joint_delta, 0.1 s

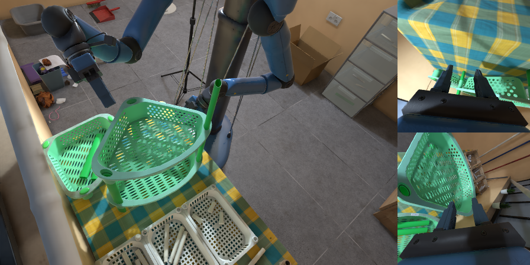R joints -15 50 89 52 -109 67, 607 97 416, 3 78 -62, 33 58 74, 38. L joints -27 -42 139 -2 -55 13, 310 106 83, 61 -28 -74, 28 95 -13, 50. Torso joints 576. Base. Camera 805 532 922, -49 -32 -81, -68 72 13

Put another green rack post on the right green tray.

R517470510435526665500 B500500500
